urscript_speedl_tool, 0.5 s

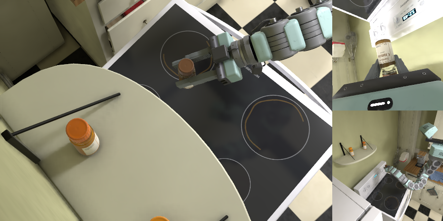R -1 1132 476, -90 40 -15, 17 0 -99, 42. Base. Camera 2479, -3 95 32, 100 3 0

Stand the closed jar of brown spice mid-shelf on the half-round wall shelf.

speedl(in_tool([0.000, 0.000, 0.000, 0.00, 0.00, 0.00]), a=5)
rq_move(181)
set_base([0.110, 0.000, 0.000])
